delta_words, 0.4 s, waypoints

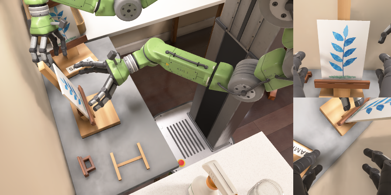R -336 631 603, 6 91 -41, -25 -39 -89, 89, tips 18 -53 146, 18 52 147, -18 52 147, -18 -52 147. L -197 630 474, -89 21 -41, -42 0 91, 126, tips 18 82 142, 18 -82 142, -18 -82 142, -18 82 142. Base. Camera 815, 0 83 56, 100 0 0

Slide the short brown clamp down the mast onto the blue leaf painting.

R right 0 open 1t500501500i500500500m500500500r500499500 L right 30 down 14 near 48 tipaway 1 ccw 6 tipright 4 close 5t500486504i500514505m500513505r500485505 B500500500
